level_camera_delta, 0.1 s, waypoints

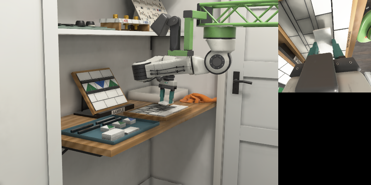R 161 366 1979, -8 100 0, 85 7 -52, 48. Base. Camera 438, 0 16 99, 100 -1 0

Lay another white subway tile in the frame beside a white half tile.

R510511522500500500491 B500500500
